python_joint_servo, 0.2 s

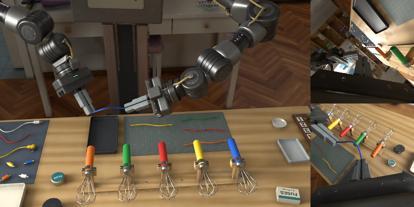R joints 96 24 -107 106 -38 -21 -71, 595 -21 924, 45 50 -74, 80 -59 9, 3. L joints 80 43 -99 93 -16 27 98, 585 98 930, 11 -92 -39, 83 29 -47, 2. Torso joints 685. Camera 1369 217 1572, -78 -4 -62, -5 100 0
right.servo_j([1.678, 0.421, -1.861, 1.853, -0.663, -0.359, -1.235])
right.gripper.move(0.003)
left.servo_j([1.395, 0.759, -1.719, 1.630, -0.276, 0.473, 1.705])
left.gripper.move(0.002)
torso.move(0.685)

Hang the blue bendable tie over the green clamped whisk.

right.servo_j([1.628, 0.454, -1.828, 1.872, -0.596, -0.410, -1.146])
right.gripper.move(0.000)
left.servo_j([1.274, 0.793, -1.652, 1.687, -0.121, 0.371, 1.718])
left.gripper.move(0.000)
